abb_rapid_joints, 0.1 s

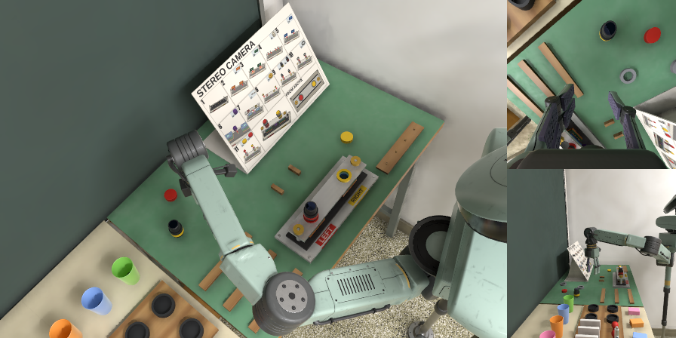R joints -50 112 82 87 67 99 99, 754 23 970, -1 -1 -100, 65 -76 0, 58. Torso joints 588. Base. Camera 323 447 2007, 30 -45 -84, -91 -40 -11
MoveAbsJ [-49.6,112.3,81.7,86.8,67.2,99.2,98.8], vmax, fine, tool0;
g_MoveTo 57.5;
Set_torso [588.1];
Set_base [0.0,0.0,0.0];

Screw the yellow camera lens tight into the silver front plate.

MoveAbsJ [-44.8,112.1,87.0,75.4,69.0,98.2,87.7], vmax, fine, tool0;
